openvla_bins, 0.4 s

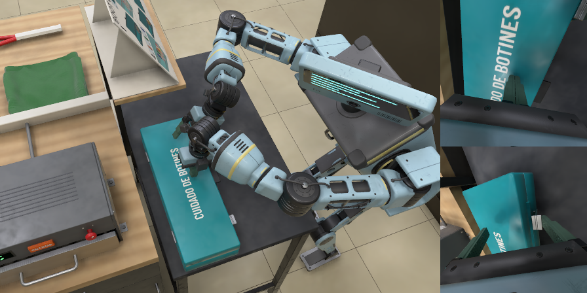R -99 -34 1457, -56 61 56, 75 8 65, 110. L -84 83 1371, -19 59 78, 92 -18 36, 0. Base. Camera 1278, 5 -56 -83

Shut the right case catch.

121 130 126 131 136 123 255 128 128 128 128 128 128 11 128 128 128
